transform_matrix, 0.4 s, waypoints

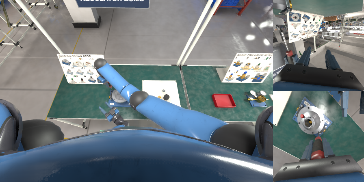R 502 219 243, 1 1 -100, -76 65 0, 30. L 347 258 176, 65 76 3, -75 63 22, 49. Base. Camera 93 1 942, 45 1 -89, 2 -100 0
right matrix: -0.650 -0.760 0.005 0.502 -0.760 0.650 0.005 0.219 -0.007 -0.001 -1.000 0.243; gripper: 0.030
left matrix: -0.146 -0.750 0.646 0.347 0.164 0.625 0.763 0.258 -0.976 0.217 0.031 0.176; gripper: 0.049
base: 0.000 0.000 0.000

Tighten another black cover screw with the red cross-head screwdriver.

right matrix: 0.194 -0.981 0.002 0.470 -0.981 -0.194 0.000 0.217 0.000 -0.002 -1.000 0.243; gripper: 0.001
left matrix: -0.146 -0.750 0.646 0.346 0.164 0.625 0.763 0.258 -0.976 0.217 0.032 0.176
